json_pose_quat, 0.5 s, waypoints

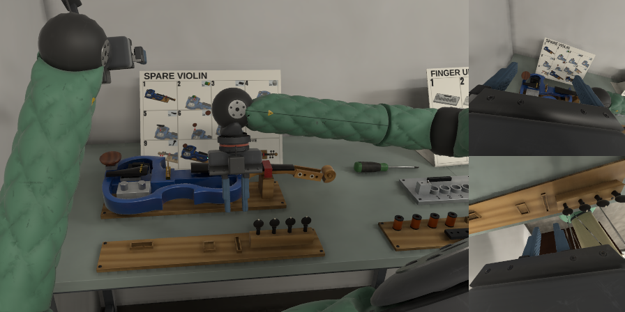R 691 94 967, -32 13 -94, -39 -92 1, 26. L 808 297 1280, 85 -39 -36, -40 -91 7, 110. Base. Camera 23 472 1503, 77 -43 -47, -48 -88 1
{"right": {"position": [0.691, 0.094, 0.967], "rotation": [0.030, -0.965, 0.195, 0.173], "gripper": 0.026}, "left": {"position": [0.808, 0.297, 1.280], "rotation": [0.142, 0.810, -0.149, 0.548], "gripper": 0.110}, "base": [0.000, 0.000, 0.000]}

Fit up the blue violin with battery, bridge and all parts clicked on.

{"right": {"position": [0.689, 0.087, 0.969], "rotation": [0.034, -0.965, 0.195, 0.172]}, "left": {"position": [0.804, 0.288, 1.284], "rotation": [0.139, 0.810, -0.152, 0.549]}, "base": [-0.038, -0.111, 0.003]}
